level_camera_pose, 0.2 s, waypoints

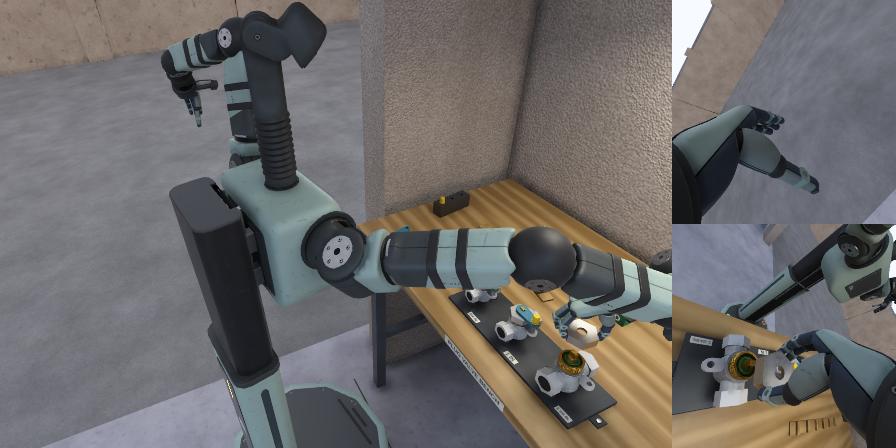R 412 669 546, 4 100 9, -96 1 29, 47, tips 12 6 105, 20 64 105, 5 66 105, -8 36 47. L -457 491 1289, -1 100 2, 25 3 -97, 81, tips 13 10 103, 18 -89 104, 3 -89 105, -11 -90 102. Base. Camera 810, -4 58 81, 100 7 0
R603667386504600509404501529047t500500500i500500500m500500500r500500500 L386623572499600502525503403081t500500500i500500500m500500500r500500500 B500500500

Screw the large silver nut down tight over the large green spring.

R602669384503600509402501520032t501517498i499492499m500492498
